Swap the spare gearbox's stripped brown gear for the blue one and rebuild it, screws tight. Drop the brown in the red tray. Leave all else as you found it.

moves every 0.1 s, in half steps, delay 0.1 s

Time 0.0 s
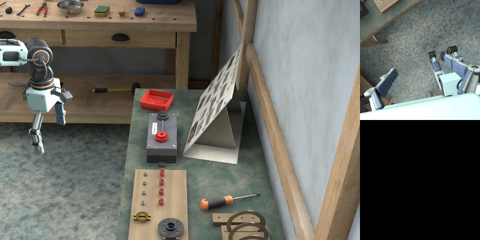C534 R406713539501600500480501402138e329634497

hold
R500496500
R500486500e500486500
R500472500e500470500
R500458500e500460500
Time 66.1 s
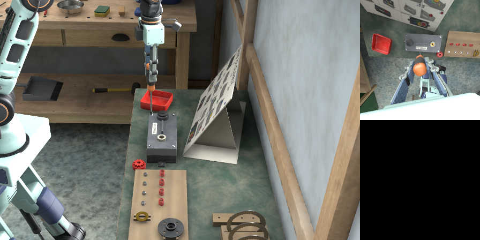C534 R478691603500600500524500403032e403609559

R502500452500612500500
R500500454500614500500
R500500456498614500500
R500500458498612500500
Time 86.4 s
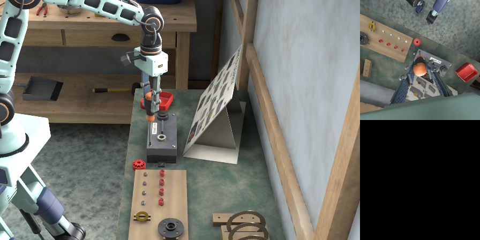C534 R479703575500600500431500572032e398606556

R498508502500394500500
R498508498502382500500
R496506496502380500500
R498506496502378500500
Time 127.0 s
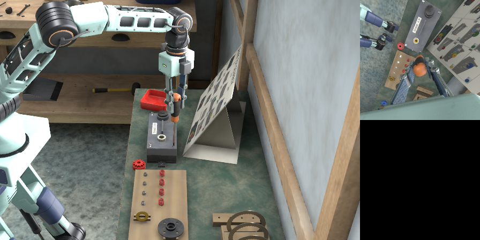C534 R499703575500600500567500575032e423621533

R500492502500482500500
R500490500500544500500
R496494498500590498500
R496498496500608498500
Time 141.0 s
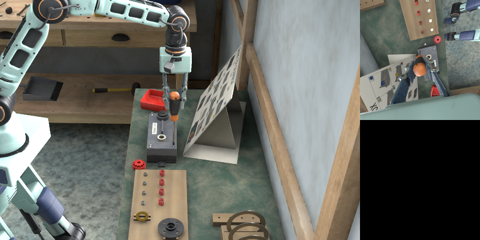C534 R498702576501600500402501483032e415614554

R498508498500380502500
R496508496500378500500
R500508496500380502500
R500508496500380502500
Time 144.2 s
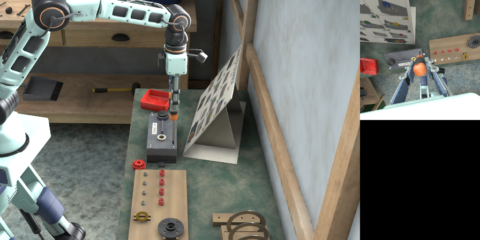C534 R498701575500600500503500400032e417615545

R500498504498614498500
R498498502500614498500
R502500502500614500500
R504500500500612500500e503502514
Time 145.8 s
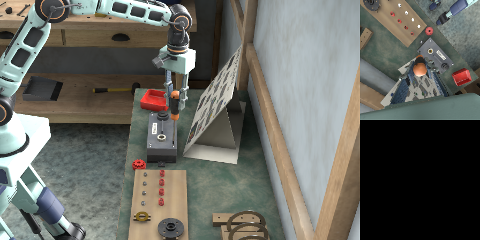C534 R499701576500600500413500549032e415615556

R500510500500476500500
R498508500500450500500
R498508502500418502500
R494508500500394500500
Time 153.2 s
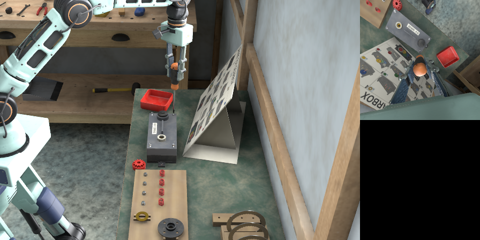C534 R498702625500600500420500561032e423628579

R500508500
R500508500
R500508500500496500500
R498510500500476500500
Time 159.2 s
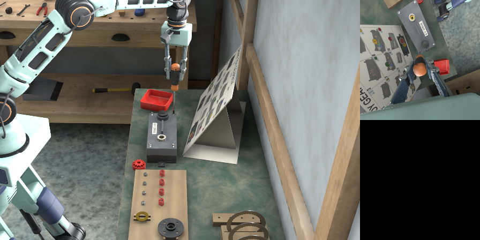C534 R498702626500600500402500520032e425628577

hold
R500506500
R500512500500496500500
R498510500500476500500
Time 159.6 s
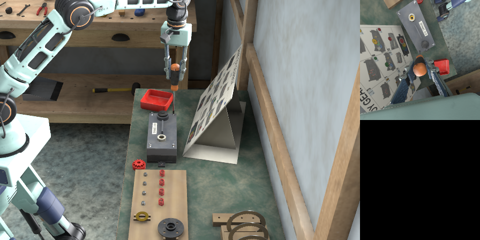C534 R498703626500600500402500520032e425628576

R496508500500450500500
R498508500500418502500
R498508498500392502500
R496508498500380502500
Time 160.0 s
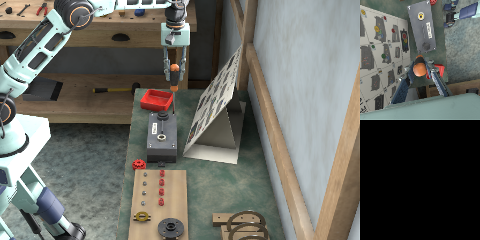C534 R497703626501600500401501484032e425628575

R498508498500380502500
R498508496500378502500
R500508492502380502500e517504471
R500508494502380502500e517506471
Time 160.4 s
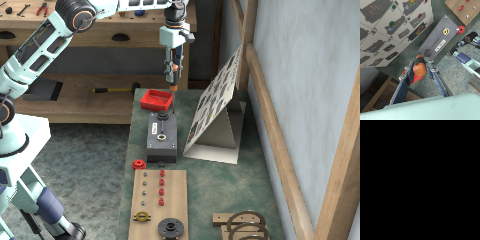C534 R496703625500600500450500413032e427628572

R502508496500378502500e517508479
R502508496500380502500e515508481
R502508498500380502500e515512481
R504508498500380502500e515514481
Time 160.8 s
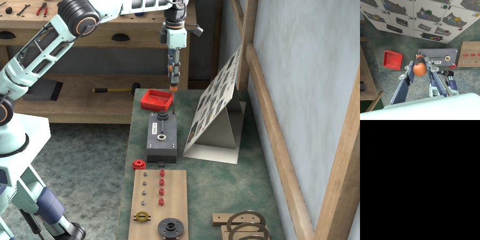C534 R496703624500600500537500407032e430629567

R504508498500380502500e515514481
R504508496502380502500e515512479
R504508498502378502500e515514481
R502508500500378500500e517516483
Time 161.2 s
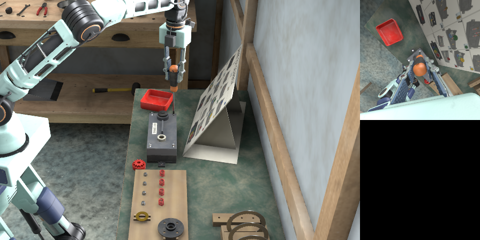C534 R497703624500600500596500470032e433631563

R502508502500380500500
R504508502500378502500
R506508504500380504500
R504508500502380502500
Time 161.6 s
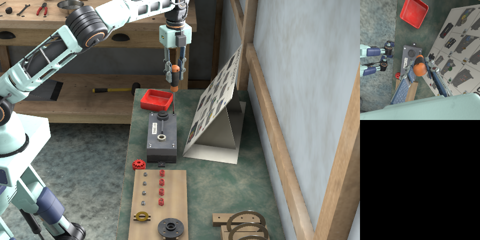C534 R498703624501600500582500557032e436635561

R502506502502386502500
R502500500502430502500
R500492502500482500500
R500490500500542500500
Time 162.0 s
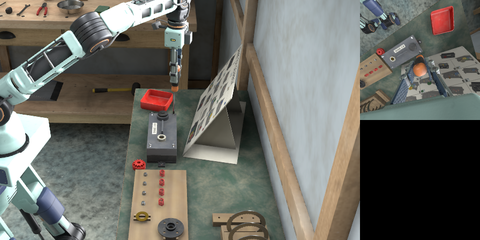C534 R498703624500600500522500598032e439638559

R500494498500590500500e492490502
R498500496500610500500
R498500494500614500500
R494498500498614498500
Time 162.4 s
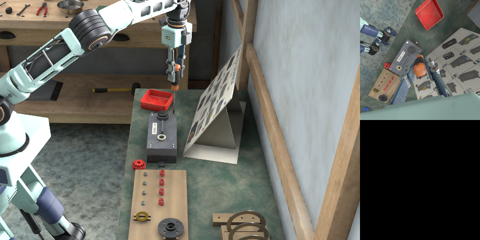C534 R498702624500600500569500572032e437635560

R496500500498614500500
R496500502498614500500
R498500498500614500500e488490507
R494500500500614498500
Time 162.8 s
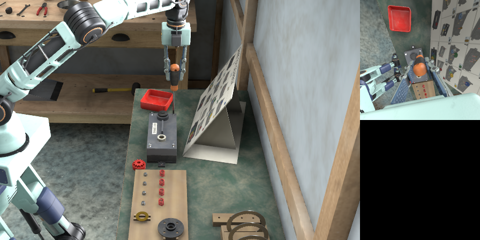C534 R497702624500600500600500495032e434632563

R498500498500614500500
R498498502500612500500
R500500506498612500500
R500498506498614500500
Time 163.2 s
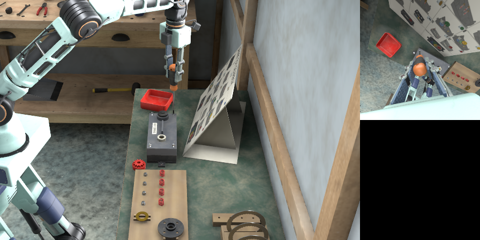C534 R497702624500600500562500422032e431629565

R498498502500614498500
R498500500500614498500e488492509
R500500502500612500500
R502500504500614500500
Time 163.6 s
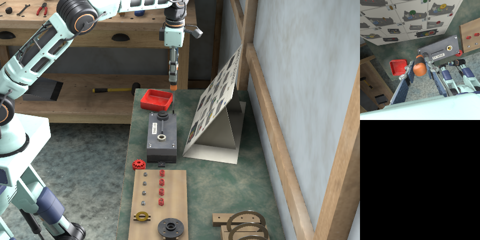C534 R496702625500600500481500402032e428628569

R504500504498614500500
R500500504498614498500
R502502502498614498500
R502500498500614498500
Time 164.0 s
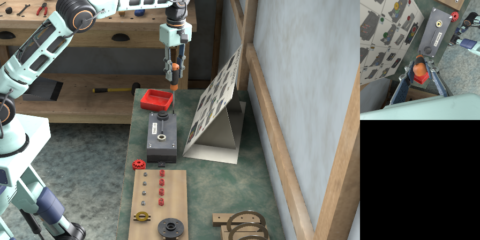C534 R497702626500600500413500450032e426628574

R506500500500606500500
R504500500500566500500
R502500500500524500500
hold
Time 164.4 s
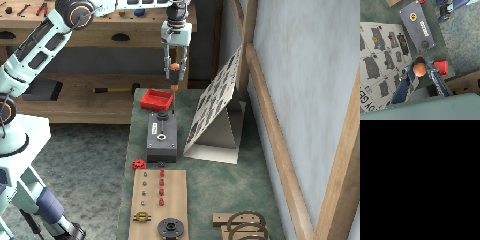C534 R498702626500600500402500518032e424628577

hold
R500506500
R500512500500496500500
R498510500500476500500
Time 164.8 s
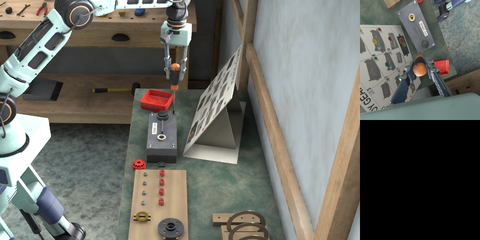C534 R498703625500600500402500520032e424628577

R498508500500450500500
R496508500500418500500e511500483
R498508500500392502500
R498508498500382502500
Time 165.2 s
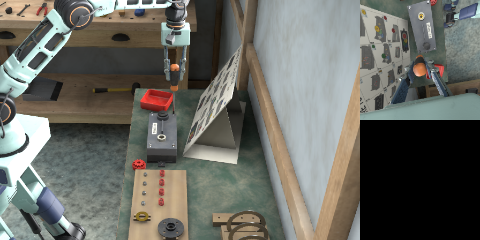C534 R497703626501600500401501484032e425627575

R498508498500380502500
R498508498500380502500
R500508496500378502500
R500508492502378502500
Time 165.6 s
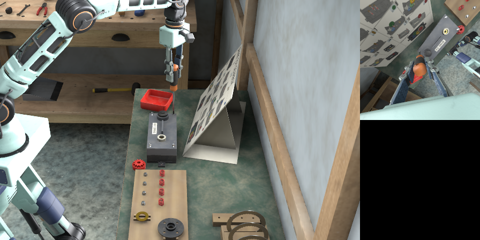C534 R496703625501600500450500413032e427628571

R502508494502378502500
R502508496500378502500e519512477
R502508496500378500500e521512477
R502508496500378500500
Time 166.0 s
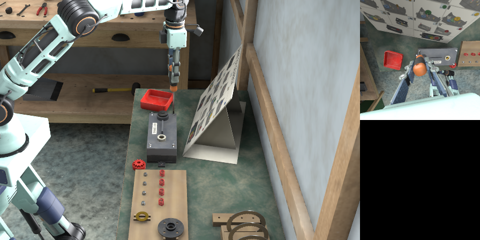C534 R496703624500600500537500407032e430629567

R504508498500380502500
R506508498500378502500
R506508500500380502500
R504508498502378500500
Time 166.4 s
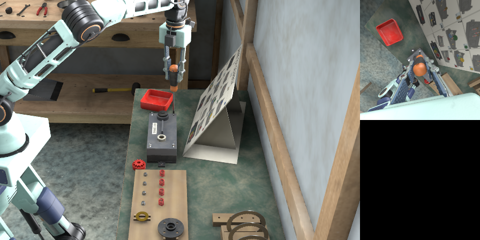C534 R497703624500600500596500471032e433632563

R502508498502380500500
R506508502500380502500e517522483
R506508504500378502500e523526489
R504508504500378502500e519522489
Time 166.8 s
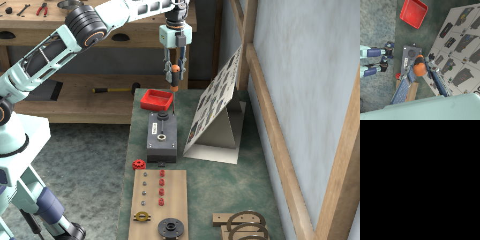C534 R498703624501600500583500556032e436635561

R500506502502386500500e513514487
R500498500502430500500
R502492502500482502500
R500490500500542500500
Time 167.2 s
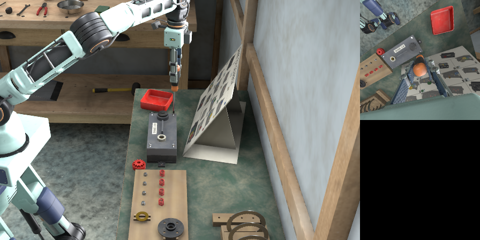C534 R498703624501600500522500597032e439638559

R500496498500588500500
R498498494500610500500
R498500496500614500500e488486505
R498500498498612500500
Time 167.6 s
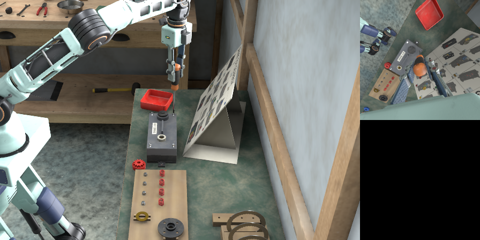C534 R498702624500600500569500572032e437635560

R498498500498612500500
R494498502498612498500
R494500498500614498500
R494500500500614498500
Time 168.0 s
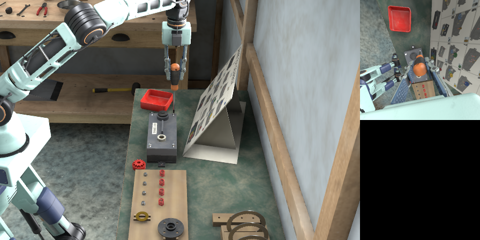C534 R497702624500600500600500496032e434632563

R498500500500612500500e493492510
R498500502500612500500
R498500502500616500500
R498498504500614500500
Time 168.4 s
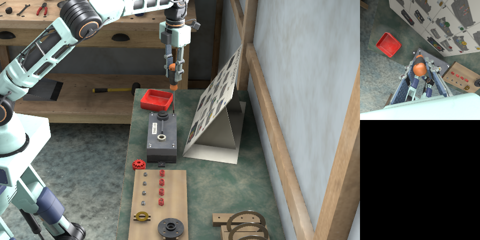C534 R497702624500600500562500422032e431630565

R500498504500614500500
R502500506498612500500
R502500504498614500500
R500500504498614498500
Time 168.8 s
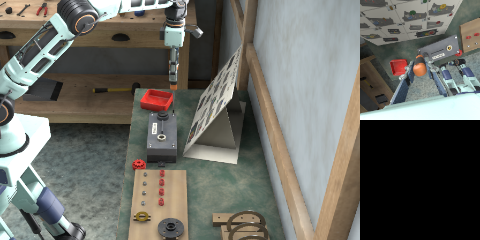C534 R497701625500600500481500402032e428628570

R502500500500614498500e491494510
R502500500500612498500
R502500500500612498500
R504500502500614500500
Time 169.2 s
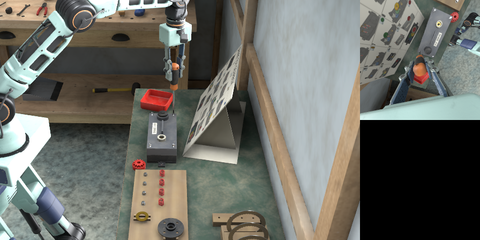C534 R497702625500600500414500449032e426628573

R504500500500606500500
R504502502498568500500
hold
hold
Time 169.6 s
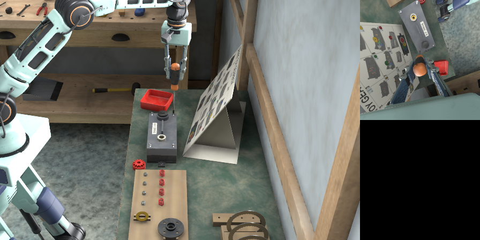C534 R498702626500600500402500518032e425628576

R500500498500500500500
hold
R500504500
R500510500500496500500
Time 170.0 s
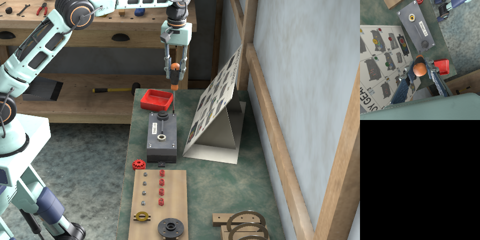C534 R498702626500600500402500520032e425628577

R498510500500476500500
R496508500500450500500
R498508500500418502500e511504481
R498508498500392502500
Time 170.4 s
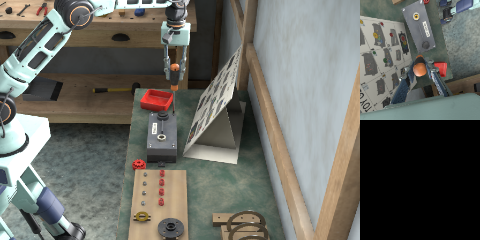C534 R497703626501600500400501501032e424627576

R496508494502380502500
R498508494502380502500
R498508496500380502500
R500508498498380502500
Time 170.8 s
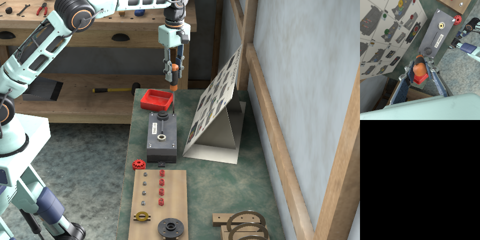C534 R496703625501600501433501426032e426627571

R500508496500378502500
R500508496500378502500
R502508496500380502500e517512477
R502508496500378502500e519514477
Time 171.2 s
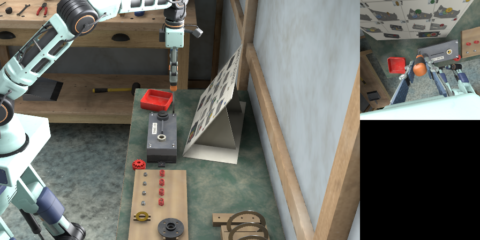C534 R496702624501600500515500401032e429628568

R504508496500380502500e519514477
R504508498500380502500
R504508498500378502500
R504508498500380502500
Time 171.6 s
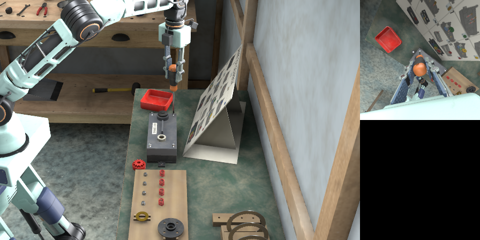C534 R497702624500600500587499451032e433631564

R506508496502378502500
R506508498502380502500
R506508502500380502500
R502508502500380500500
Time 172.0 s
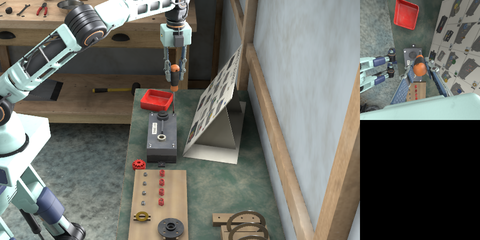C534 R498702623500600500593500537032e436634561

R502508504500378500500e519522487
R504506504500386502500
R502498502500428502500
R502492498502482502500
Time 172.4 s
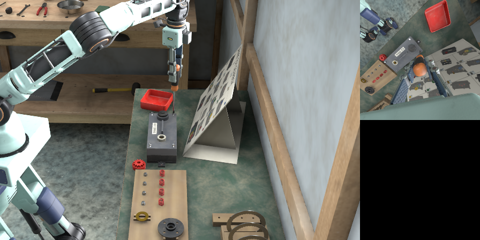C534 R498702624500600499531500595032e439638559

R500490496502542500500
R500494498500590500500
R498500500498610500500
R498500500498612500500
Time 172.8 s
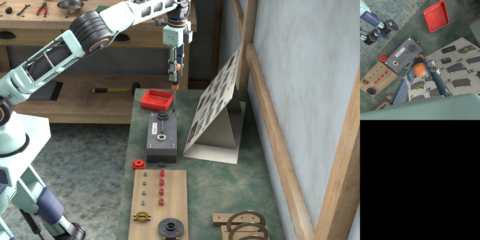C534 R498701624500600500552500585032e438637560

R494498496500614498500e488482503
R494498496500614498500
R496500496500612500500
R496500502500614500500
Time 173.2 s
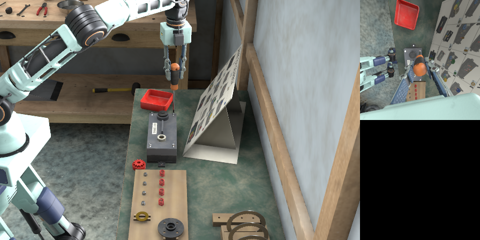C534 R497701623501600500599499517032e435633561

R498500504498616500500
R496498502500614500500
R498500502500612500500
R498500500500614500500
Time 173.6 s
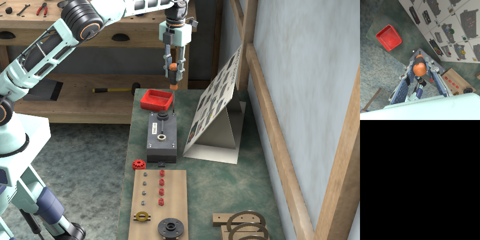C534 R497701624500600500577500437032e431630565

R500500506498614500500e489496515
R498498506498614498500
R498500502500612498500
R500500502500612498500
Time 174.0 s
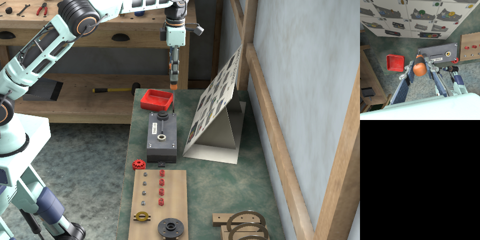C534 R496701625500600500502500400032e429629568

R504500502500614500500
R504498504500612500500
R502500502500612500500e495500514
R502500504498614498500
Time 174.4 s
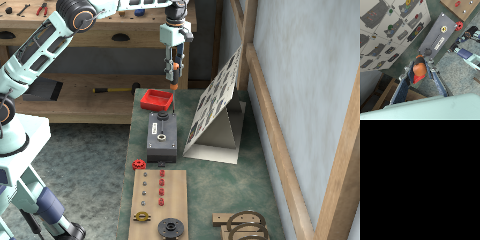C534 R497701625500600500427500432032e426628572

R506502502498614500500
R506502498500606500500
R500500498500566498500
R498498498500522498500
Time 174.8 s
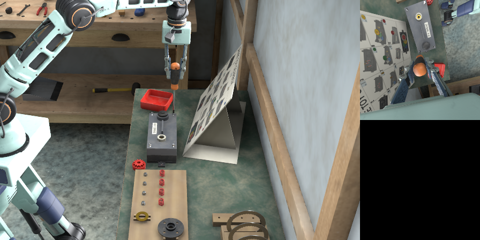C534 R498702626500600500400500510032e425628576

hold
hold
R500500500
R498500502500502500500
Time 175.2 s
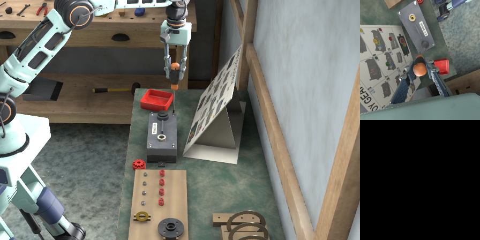C534 R498702625500600500402500519032e424627576

R500502502
R500508500
R500510500500486500500
R500508500500462502500
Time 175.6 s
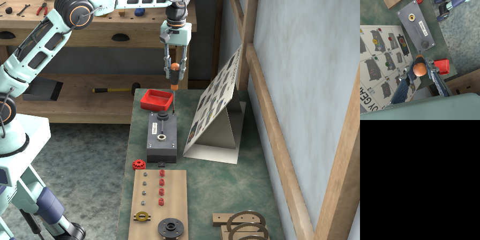C534 R497702626501600500402500520032e424627576

R500508500500432502500
R498508500500404502500
R494508500500386500500e511502475
R496508498500380502500e513504473
